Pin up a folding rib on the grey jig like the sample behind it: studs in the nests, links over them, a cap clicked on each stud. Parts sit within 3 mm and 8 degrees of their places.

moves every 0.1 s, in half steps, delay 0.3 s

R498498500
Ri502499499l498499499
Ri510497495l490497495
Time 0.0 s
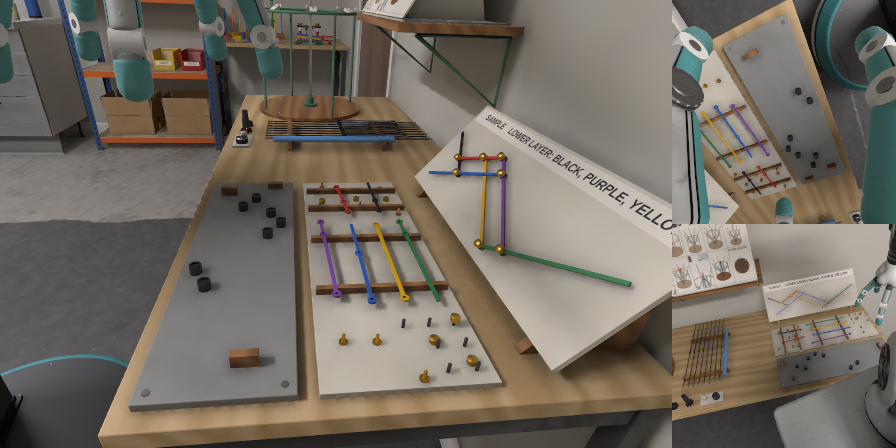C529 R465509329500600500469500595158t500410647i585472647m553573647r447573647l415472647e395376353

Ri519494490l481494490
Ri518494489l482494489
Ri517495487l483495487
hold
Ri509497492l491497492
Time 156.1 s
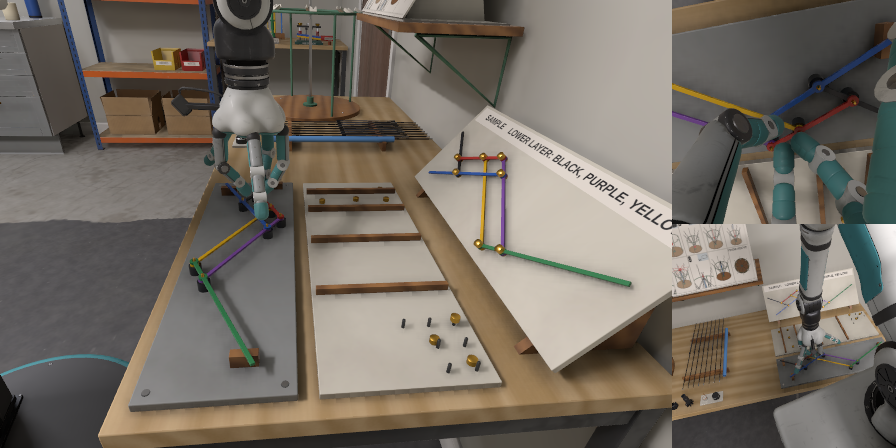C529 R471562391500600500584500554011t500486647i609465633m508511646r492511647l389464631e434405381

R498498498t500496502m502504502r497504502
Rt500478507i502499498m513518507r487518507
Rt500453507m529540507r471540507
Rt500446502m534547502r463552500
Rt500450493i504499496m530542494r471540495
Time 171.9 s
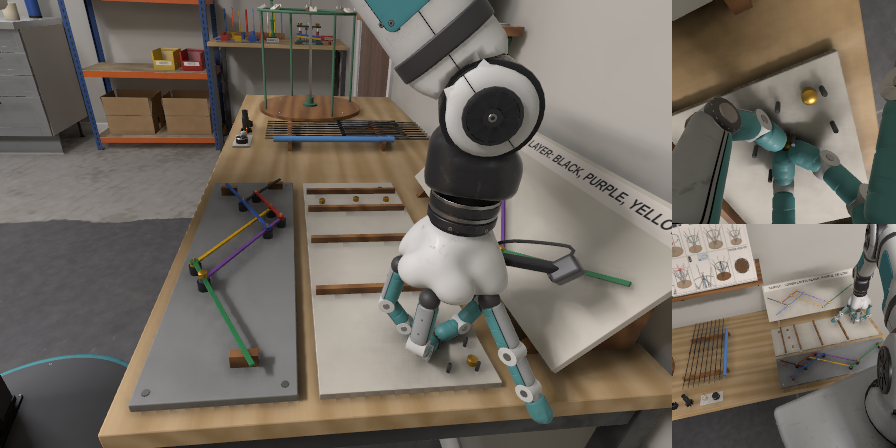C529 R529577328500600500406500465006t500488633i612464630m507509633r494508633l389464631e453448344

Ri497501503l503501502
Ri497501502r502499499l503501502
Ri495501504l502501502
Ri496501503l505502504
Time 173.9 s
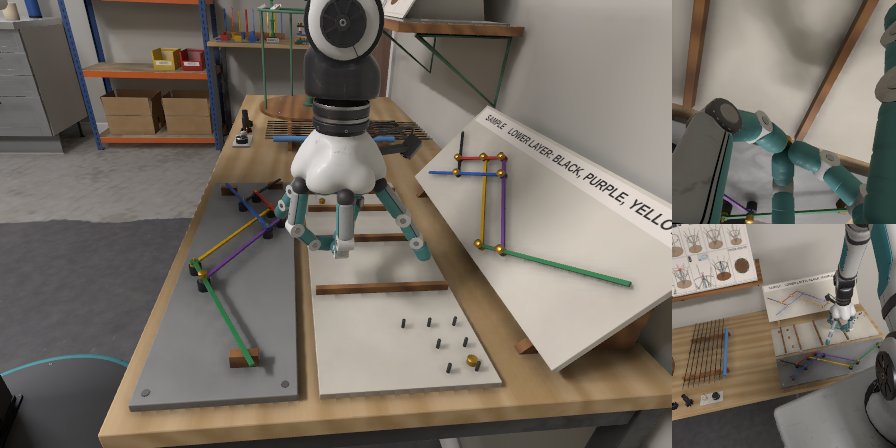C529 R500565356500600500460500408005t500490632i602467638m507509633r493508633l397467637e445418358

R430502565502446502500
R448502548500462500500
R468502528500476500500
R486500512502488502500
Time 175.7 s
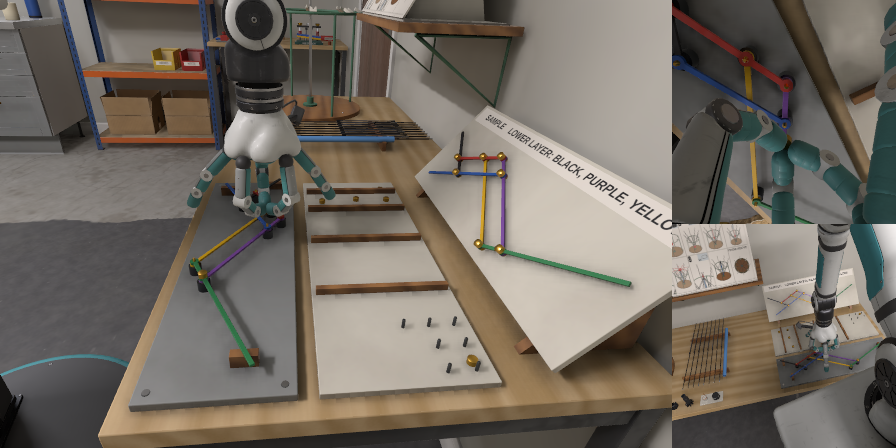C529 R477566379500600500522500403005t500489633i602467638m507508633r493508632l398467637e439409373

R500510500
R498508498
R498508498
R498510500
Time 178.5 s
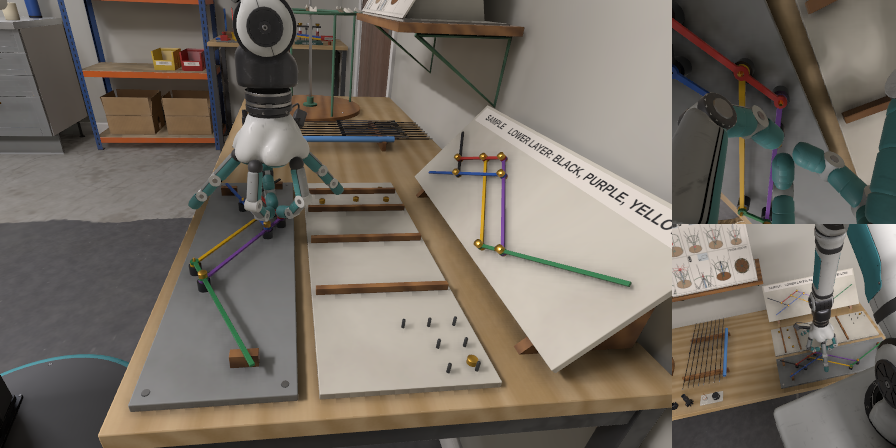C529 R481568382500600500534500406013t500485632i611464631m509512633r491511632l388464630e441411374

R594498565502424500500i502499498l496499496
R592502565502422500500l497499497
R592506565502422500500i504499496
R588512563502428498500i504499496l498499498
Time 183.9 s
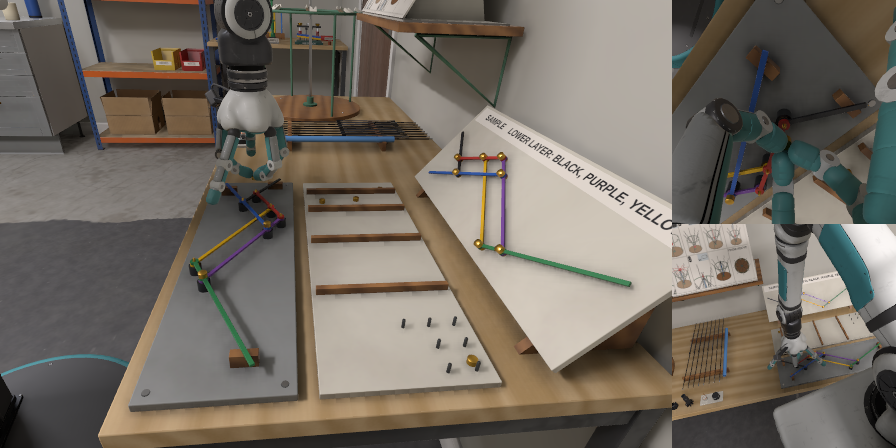C529 R467566409500600500600500492005t500490632i606466635m507509633r493508633l393465635e433409393

R500510498
R498508498
R498510498
R498512498
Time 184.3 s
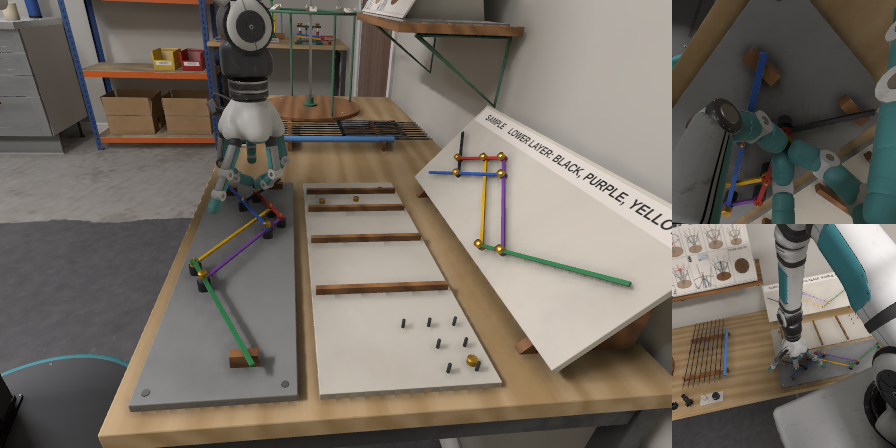C529 R467570408500600500600500492005t500490632i606466635m507509633r493508633l393465635e435412394

R500514498
R500516498
R498516498t500501501m498497499l500501500
Rt500502500m498498500
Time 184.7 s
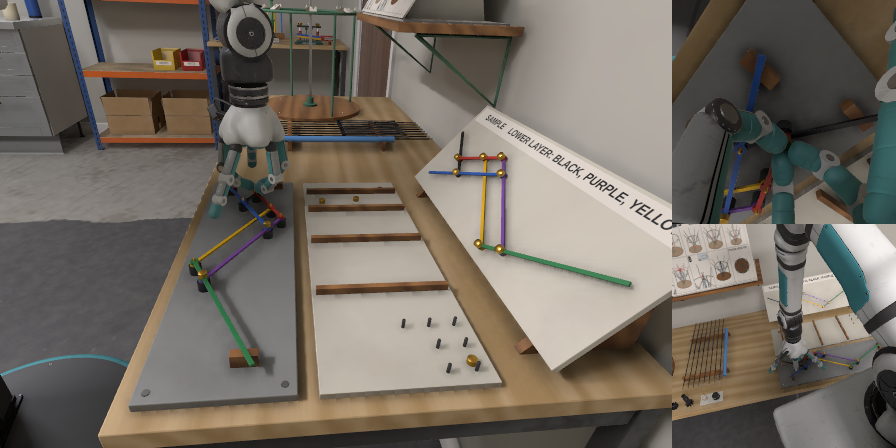C529 R467572408500600500600500492005t500490632i606466635m507509632r493508632l393465635e436414394

hold
Rl502500501
R498512496
R498504496l503501502
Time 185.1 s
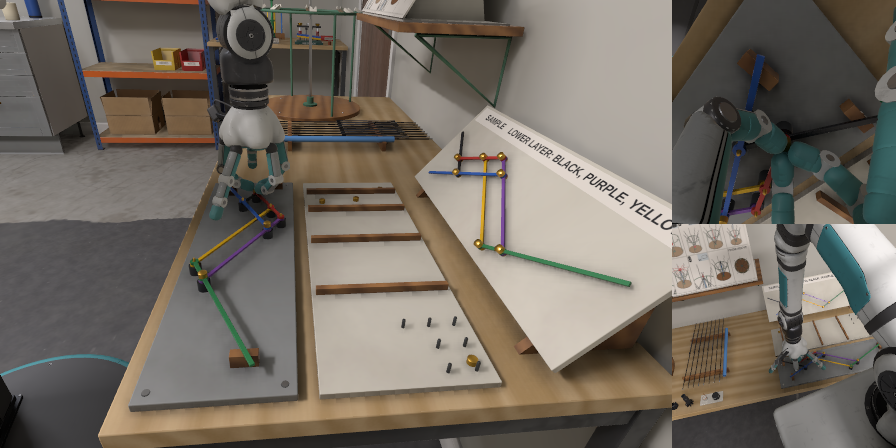C529 R467573408500600500600500492005t500489631i606466635m507509631r493508631l394466635e437414394

R498494498t500502500
R498494498t500501500m499499500r501500500l499500500
Rt500499499m500500499r500500499
Rm501501499r499501499
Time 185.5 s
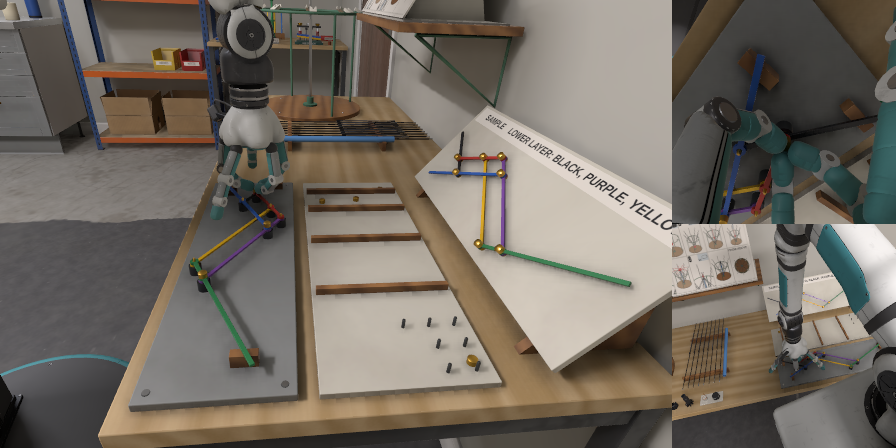C529 R467572408500600500600500492005t500490632i606466635m507509632r493508632l396466637e436414394

Rt500498499l500500499
Rt500498500m501502500r499502500
Rt500498500
Rl501500500
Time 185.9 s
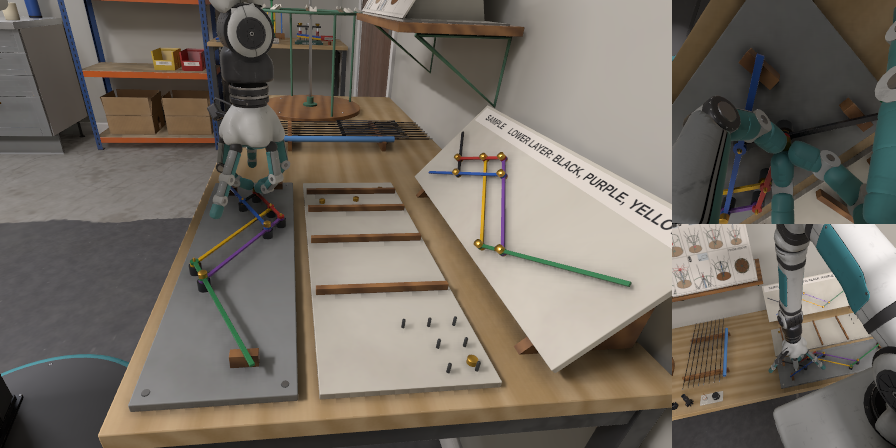C529 R467572408500600500600500492007t500489631i606466635m507509632r492509631l395466636e436413394

Rt500499500l501500500
R498494498
R500488498l498499499
R502484498i503499497m500501500r500501500l490497493
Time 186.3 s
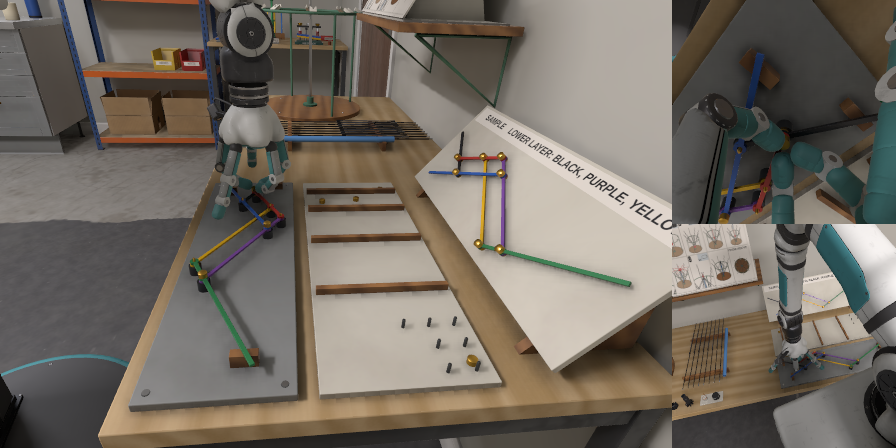C529 R467572408500600500600500492010t500487631i606466635m508511632r492510631l400468640e436413394

R508482498t500499501i505498496r500502501
R530484500i505498495m501501501
R556486504t500499501i504498496l495498495
R580490507l495498495
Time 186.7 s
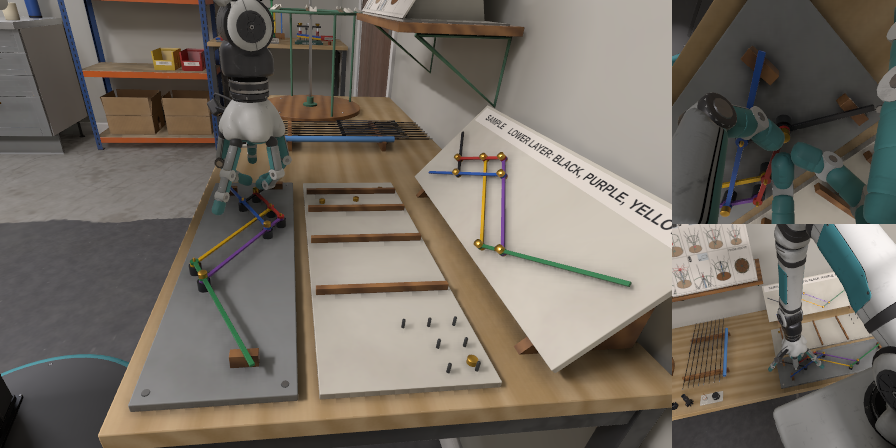C529 R468570408500600500600500493011t500486631i607465634m508511632r492511632l397467638e435412393

R598496509m500501500l494498495
R606502509i501500499
R606506509
R600512509
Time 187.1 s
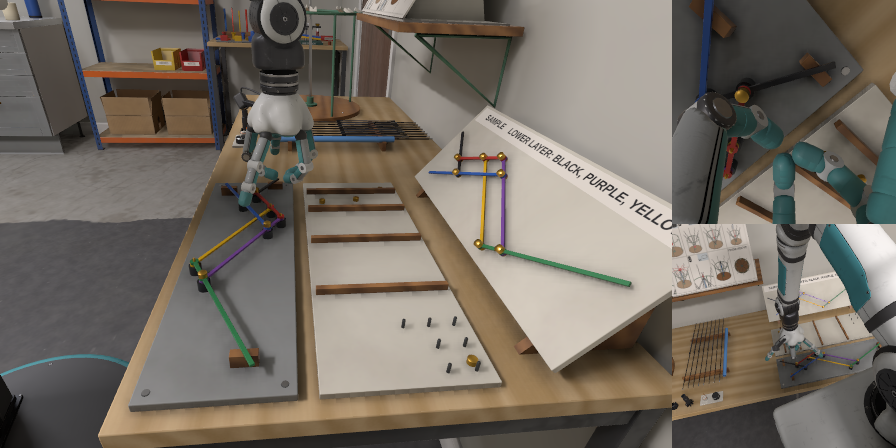C529 R482567410500600500600500493013t500485632i612463630m509512633r492512632l391464632e437413392

R588514507
R564512504
R540508502
R516504500
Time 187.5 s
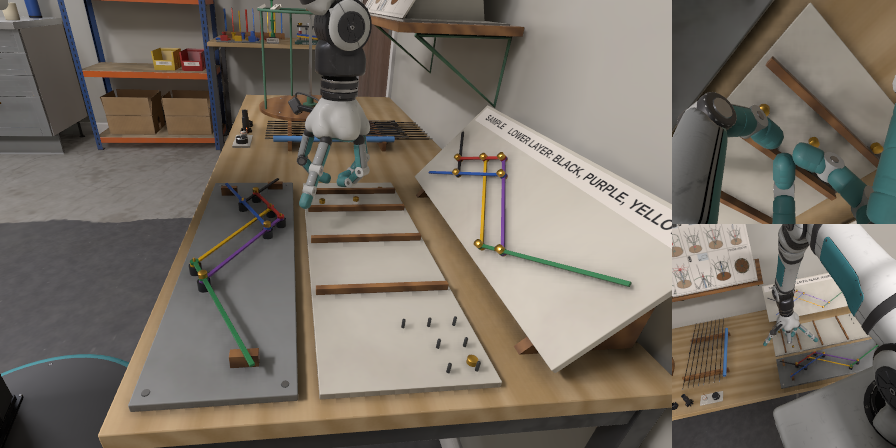C529 R504570412499600500600501492013t500485632i612463629m509512632r492512632l387463629e444425391

R504500500
hold
hold
R498510500
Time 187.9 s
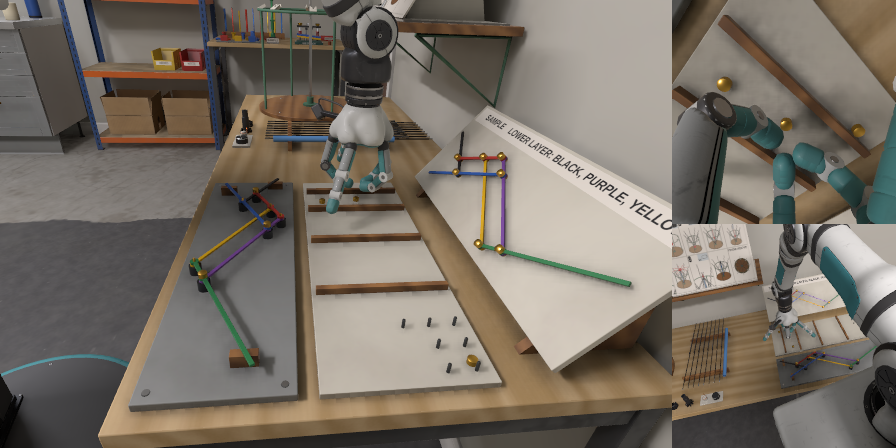C529 R512571413500600500600500492013t500485632i612463629m509512632r492512632l387463629e447433390

R498522502
R498524502
R500518500
R498514498
R498508498
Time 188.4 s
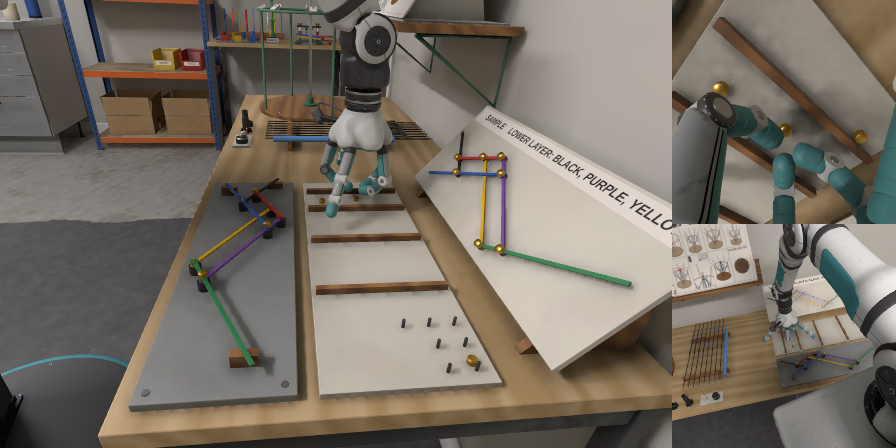C529 R512574413500600500600500492013t500485632i612463629m509512632r492512632l387463629e448435391

hold
hold
Rt500501500m499499500r501499500
Rt500504500m497496500r503496500
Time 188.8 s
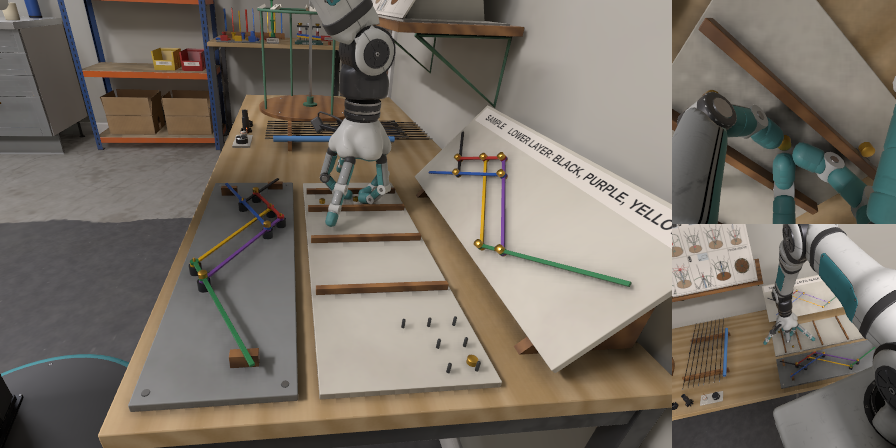C529 R512578413500600500600500492013t500485632i612463629m509512632r492512632l387463629e449438391

hold
Rt500505500m497496500r503496500
Rt500505501m497496500r503496500
Rt500501499m499499498r501499498
Rt500501497i497501503m498498497r502498497l503501502
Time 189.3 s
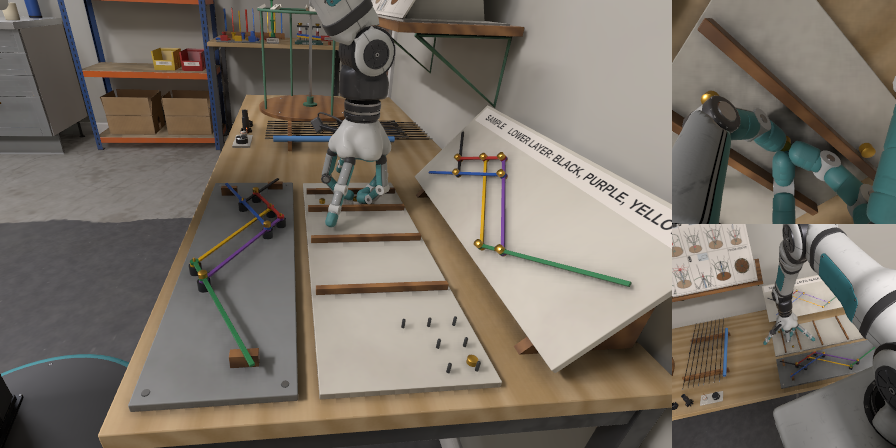C529 R512578413500600500600500492007t500489632i612463629m507509633r493509633l387463629e449438391

Ri496501504l504501504
Ri495502504l506502505
Rt500501499i494502505m499500500l506502505
Ri494502504
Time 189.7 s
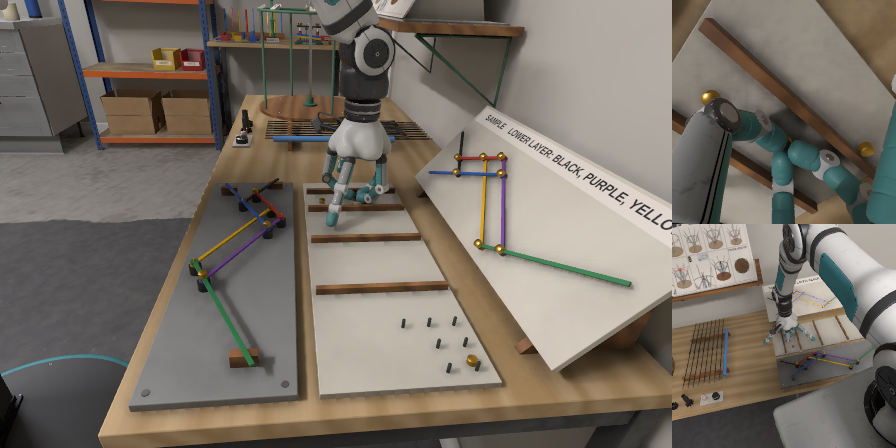C529 R512577413500600500600500492005t500489632i611464630m507508632r493508632l389464631e449438391

R498498498t500502499i495502504l504501503
R498488498
R498476498
R498462496
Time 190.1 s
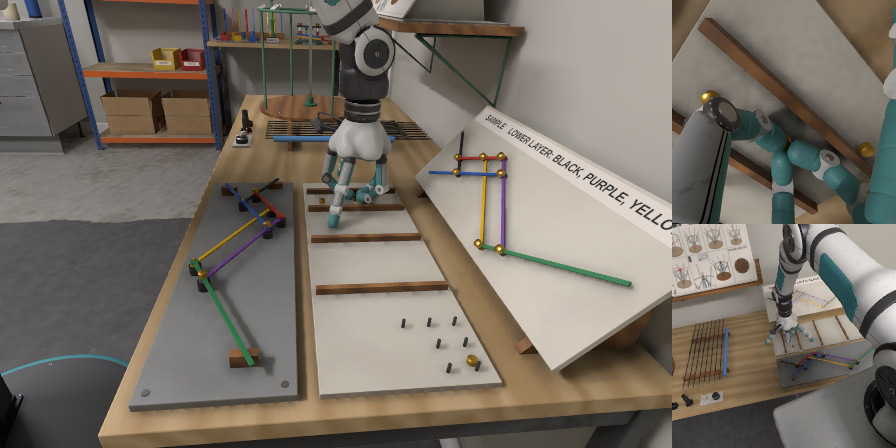C529 R512577413500600500600500492005t500489632i604466636m507508632r493508632l395466636e449438391

R492452490500496500500l502501501
R474454472500484500500
R454462450500470500500
R435476428500458500500
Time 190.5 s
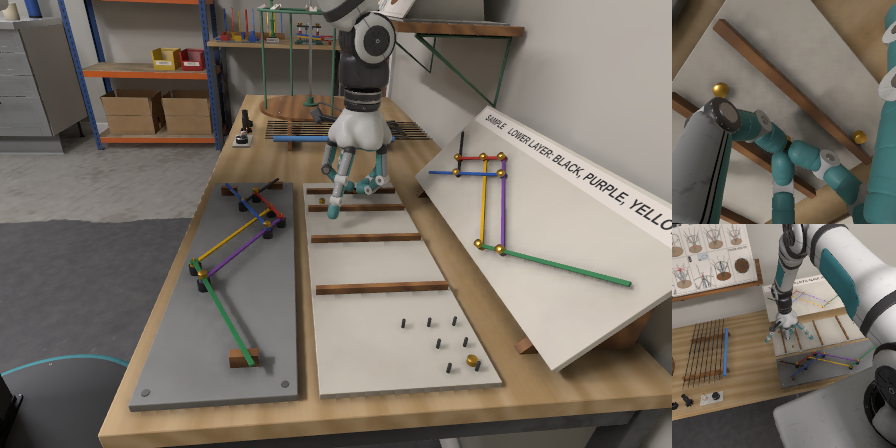C529 R512572413500600500600500493005t500489632i602467638m507509633r493508632l397466637e448434391

R421490413500448500500
R415498407500444500500
R413498405500442502500
R413498405498442502500
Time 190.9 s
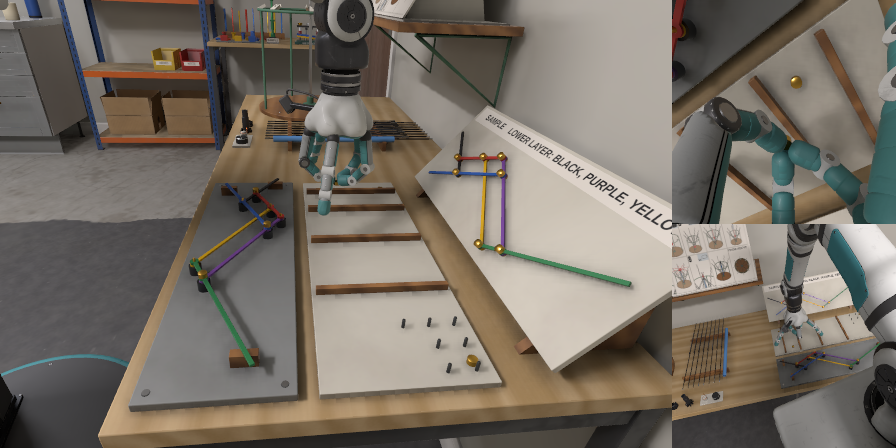C529 R500565401501600500598499518005t500489632i602467638m507509633r493508633l399467638e444421386

R413498405498442500500
R411500407500442500500
R413502407500442502500
R419502411498444500500
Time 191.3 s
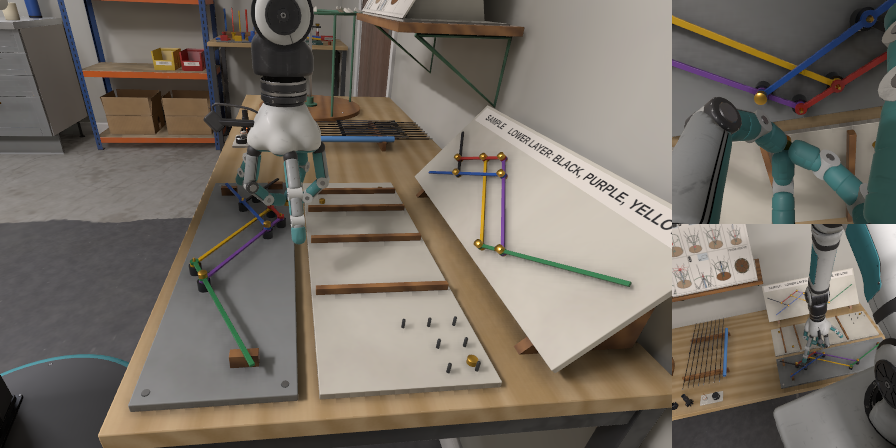C529 R482565381500600500581500558005t500489632i602467638m507509633r493508633l399467638e440411375

R427502421498450500500
R444502444500464502500
R466502466500478502500
R484500484498490500500
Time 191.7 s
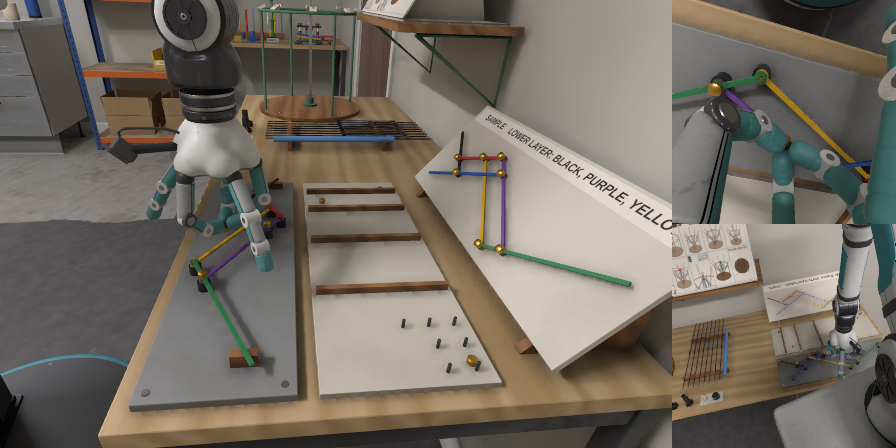C529 R463566361501600500550499586005t500489632i602467638m507509633r493508632l399467638e437405363

hold
hold
hold
R500510500
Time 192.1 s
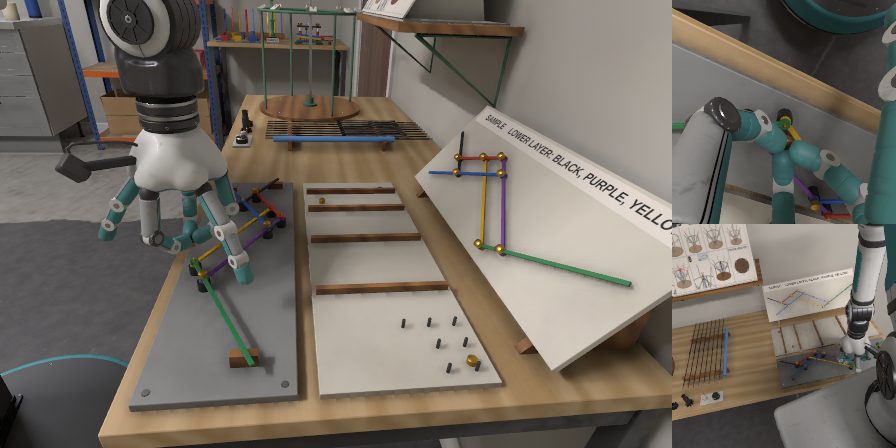C529 R457566355500600500537500593005t500489632i602467638m507509633r493508632l399467638e436404356

R500520500
R500520500
R498516500
R498512500
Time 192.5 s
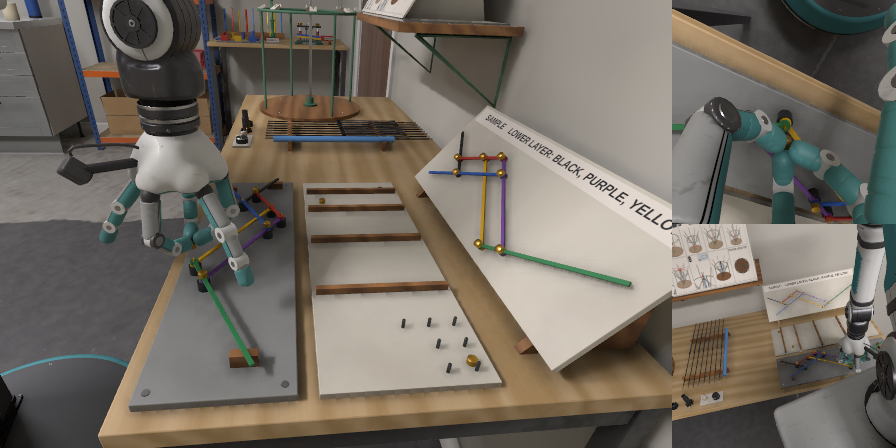C529 R457568355500600500538500593005t500489632i602467638m507509633r493508632l399467638e437405357

R498508498
R498508498
R500510500
R500514500
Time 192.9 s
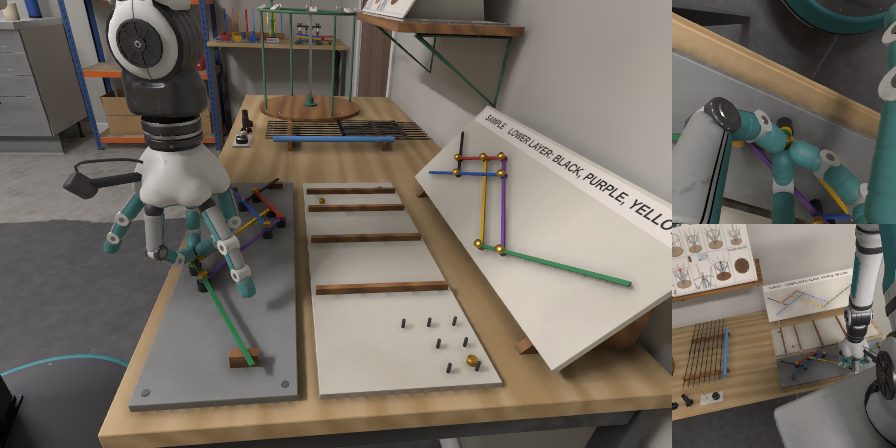C529 R457571355500600500538500593005t500489632i602467638m507509633r493508633l399467638e439408357

R498518500
Rt500501500m498499500
R498514498
hold
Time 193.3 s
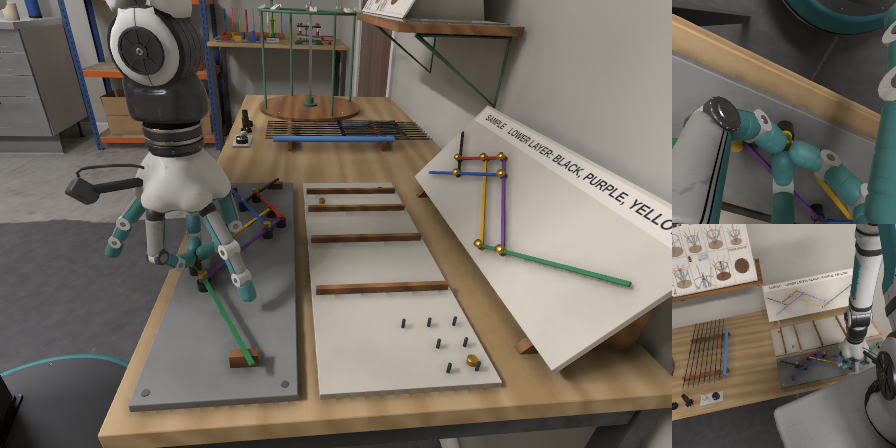C529 R457573355500600500538500593005t500489631i602467638m508508631r493508631l399467638e440410356

hold
R498504500
R498494500r501499500
R498494498t500501500m499500500
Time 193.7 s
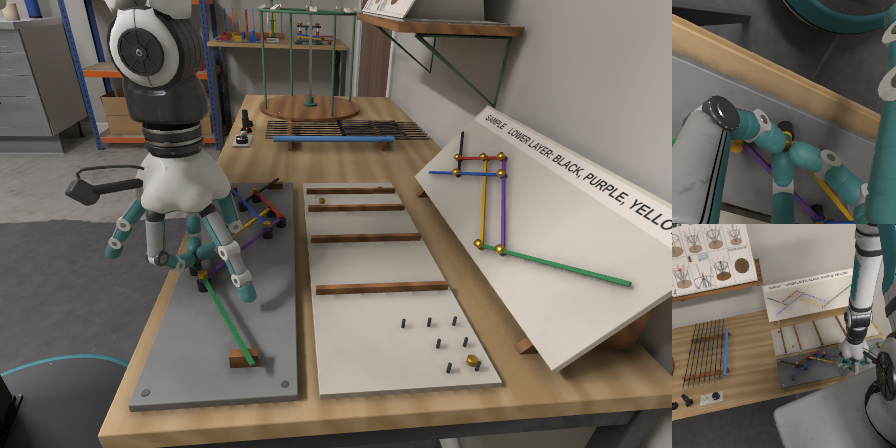C529 R457573355500600500538500593006t500489631i602467638m508508631r493508631l399467638e440410356

R498496498t500500499m500500499r500500499
Rt500499499m501501499r500501499
Rt500498499m501501499r499501499
Rr499502500
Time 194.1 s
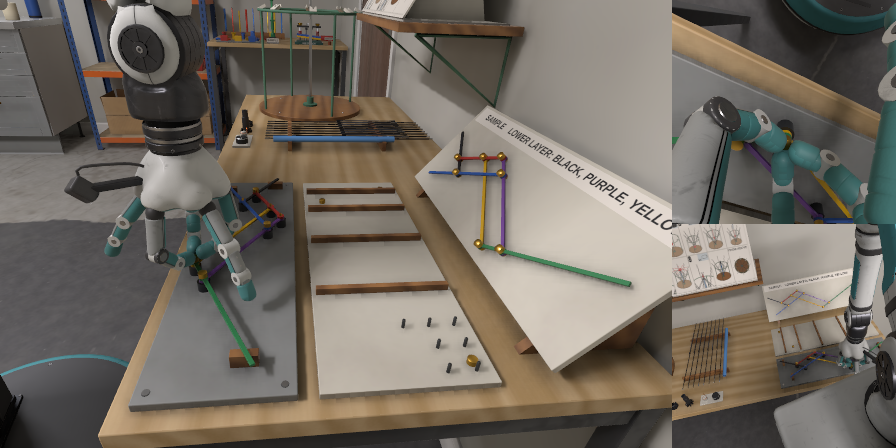C529 R457572355500600500538500593005t500489632i602467638m507508632r493508632l399467638e440409356

Rt500498500
R498494500t500499501i505498496m500502501r499503501l494498496
R500490500t500499501i508497494l492497494
R502486498t500499501i508497493m501502501r499502501l491497493
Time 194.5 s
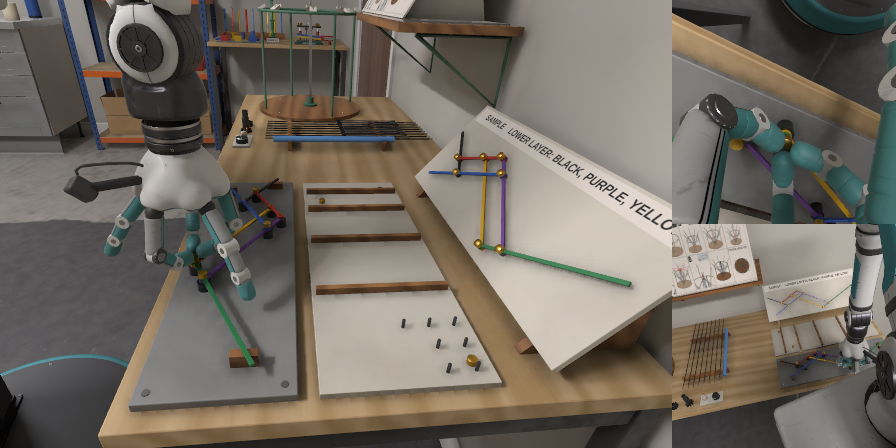C529 R457572355500600500538500593009t500487631i602467638m508509631r492509631l399467638e440409356

R508482494t500499501i506498495l494498495
R528482486
R554486476500498500500i504499496m500501501l498499498
R582492465i502499498
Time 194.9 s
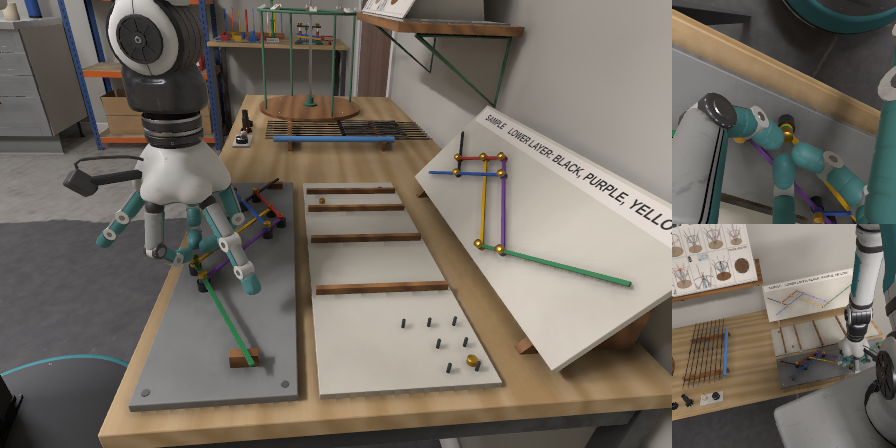C529 R458570355500600500538500593012t500486632i610464632m509511632r491512632l391464632e439408356

R600496457500498498500l499500499
R606498455i502499498
R608498455498498498500i501500499
R608498453
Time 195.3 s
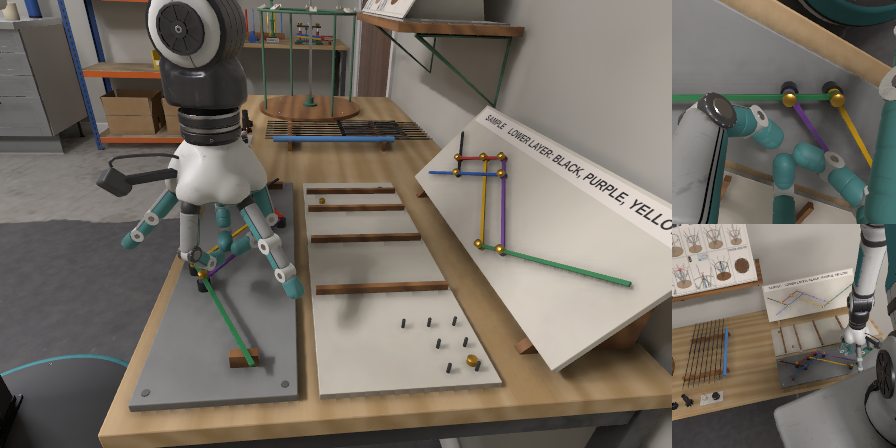C529 R472567349500600500537500593013t500485632i611464631m509512633r491512632l388463630e439408354

R608498453498498498500
R608498453
R608500455498498498500
R608502455
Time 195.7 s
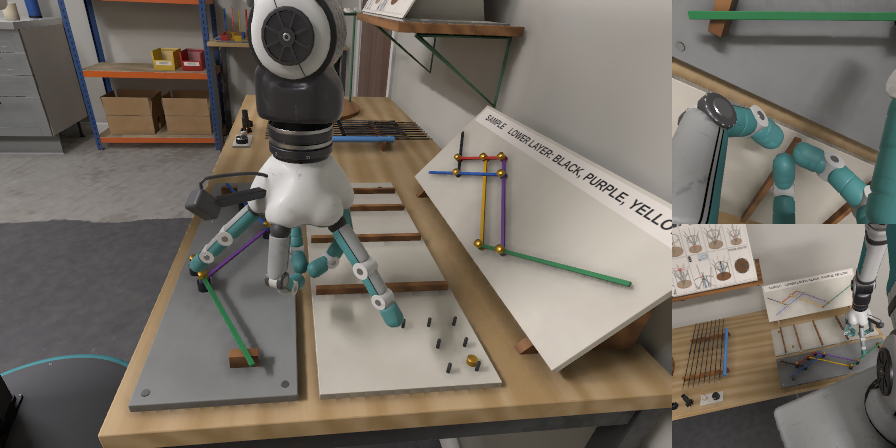C529 R496567339501600499536501593013t500485632i612464630m509512633r491512632l388463629e443416349

R606506455
R596508459498498496500
R586512465
R566510473
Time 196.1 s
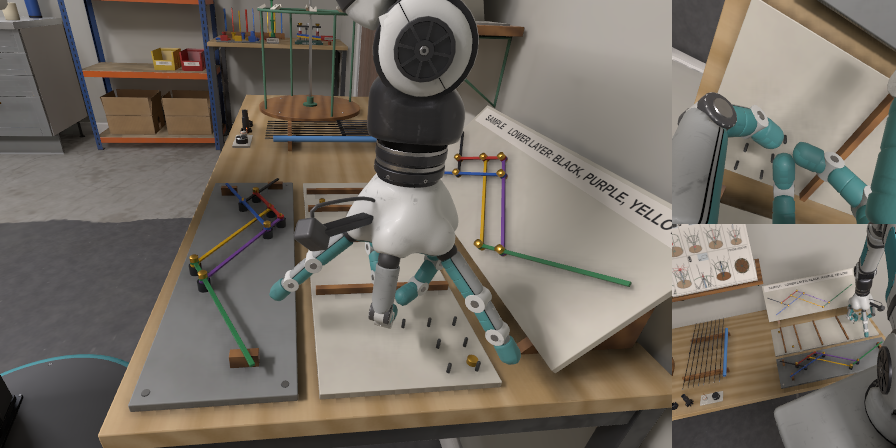C529 R520568328501600498534501594013t500485632i612464629m509512633r491512632l388463629e449430345

R544508482
R524502490
hold
hold
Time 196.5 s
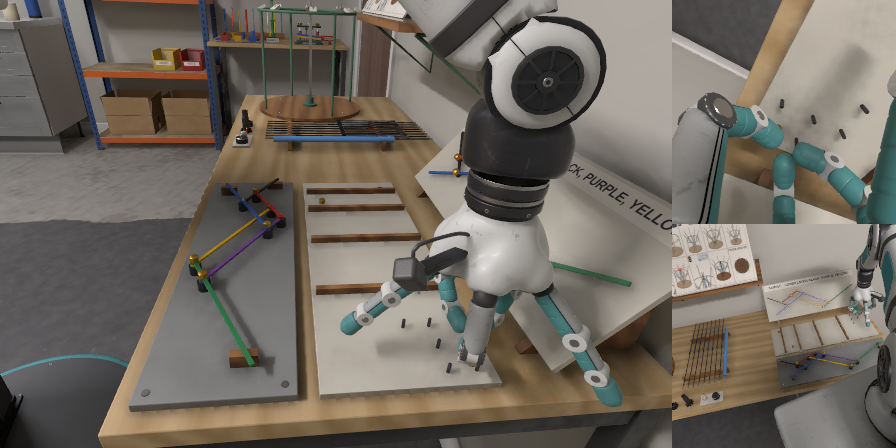C529 R537571321502600498533502594013t500485632i612464629m509512633r491512632l388463629e453449342

hold
hold
hold
R498498502
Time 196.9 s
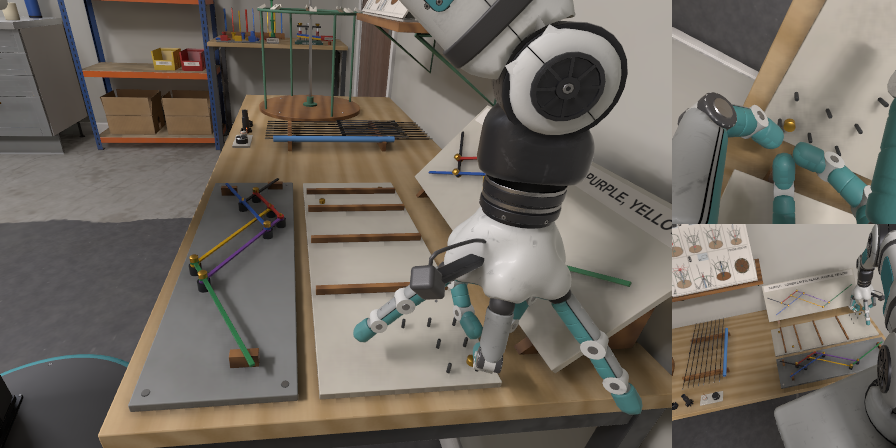C529 R539571320502600497534502594013t500485632i612464629m509512633r491512632l388463629e454454342

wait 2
R498494502
R498490502
R498484500
R498482500500498500500
R498486500500496500500
